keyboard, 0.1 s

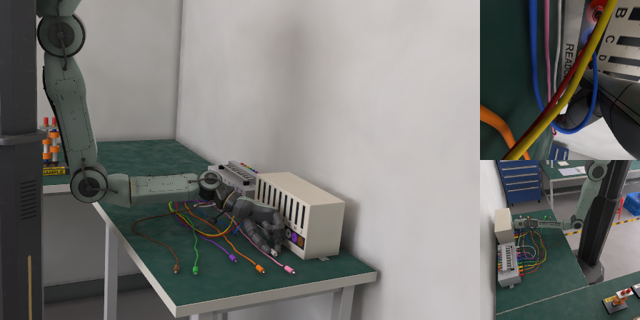R 141 649 1515, 35 52 -78, 92 -4 38, 2, tips 17 40 149, 21 70 150, 8 53 89, -13 48 80. Base. Camera 663, 2 26 97, 100 -8 0

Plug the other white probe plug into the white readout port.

> x2 thumb 0 7 -2 index 1 -6 -2 middle 0 0 -2 ring 0 0 -2
